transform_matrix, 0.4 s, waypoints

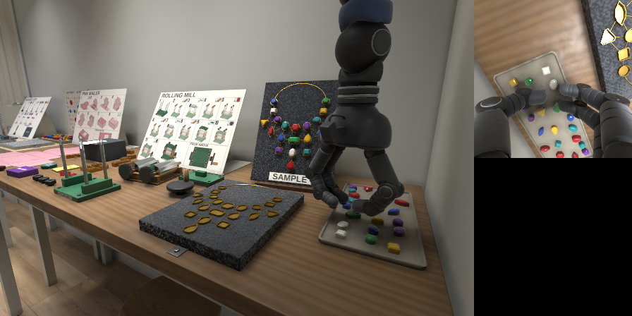R -138 -798 42, -1 0 -100, 100 4 -1, 19, tips 0 -22 158, 15 20 160, -15 20 160. Base. Camera -388 -424 228, 84 -50 -23, -51 -86 -1
matrix: -0.042 0.999 -0.007 -0.138 0.999 0.042 0.004 -0.798 0.005 -0.007 -1.000 0.042; gripper: 0.019; thumb: 0.000 -0.022 0.158; index: 0.015 0.020 0.160; middle: -0.015 0.020 0.160
base: 0.000 0.000 0.000

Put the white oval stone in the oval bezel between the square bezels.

matrix: -0.083 0.997 -0.005 -0.136 0.997 0.083 -0.001 -0.798 0.000 -0.005 -1.000 0.009; gripper: 0.018; thumb: 0.000 -0.021 0.158; index: 0.015 0.020 0.161
